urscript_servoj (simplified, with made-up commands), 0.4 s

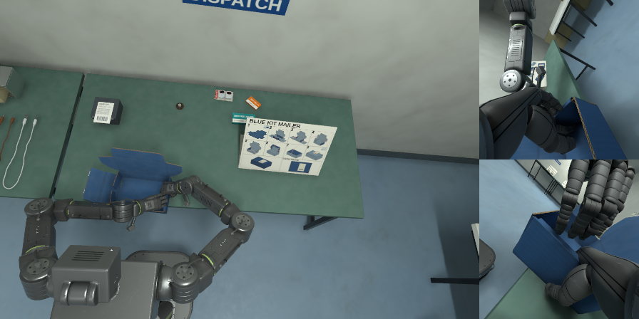R joints 53 43 -81 95 96 -45 -54, 442 -76 813, 0 10 -100, 0 100 10, 7, tips 19 26 103, 16 45 104, 4 46 104, -11 46 102, -24 45 92. L joints 51 32 -85 126 24 -60 13, 382 -43 890, 37 0 -93, -21 97 -8, 48, tips 13 -9 105, 19 -69 105, 3 -70 105, -10 -71 102, -23 -72 91. Torso joints 748. Base. Camera 96 -260 2227, 36 -10 -93, 3 -99 12
right: servoj([0.9212, 0.7499, -1.4138, 1.6590, 1.6687, -0.7821, -0.9483])
right: rq_move(231)
right: set_thumb([0.019, 0.026, 0.103])
right: set_index([0.016, 0.045, 0.104])
right: set_middle([0.004, 0.046, 0.104])
right: set_ring([-0.011, 0.046, 0.102])
right: set_little([-0.024, 0.045, 0.092])
left: servoj([0.8945, 0.5501, -1.4775, 2.1936, 0.4264, -1.0392, 0.2277])
left: rq_move(102)
left: set_thumb([0.013, -0.009, 0.105])
left: set_index([0.019, -0.069, 0.105])
left: set_middle([0.003, -0.070, 0.105])
left: set_ring([-0.010, -0.071, 0.102])
left: set_little([-0.023, -0.072, 0.091])
set_torso([0.748])
set_base([0.000, 0.000, 0.0000])

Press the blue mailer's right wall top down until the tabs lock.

right: servoj([0.9138, 0.7441, -1.4119, 1.6439, 1.6802, -0.7813, -0.9627])
right: rq_move(237)
right: set_thumb([0.019, 0.030, 0.102])
right: set_index([0.016, 0.051, 0.106])
left: servoj([0.8892, 0.5436, -1.4907, 2.1597, 0.4239, -1.0314, 0.2180])
left: rq_move(106)
left: set_thumb([0.013, -0.008, 0.105])
left: set_index([0.018, -0.067, 0.105])
left: set_little([-0.023, -0.073, 0.091])
set_torso([0.747])
set_base([0.000, 0.000, 0.0001])
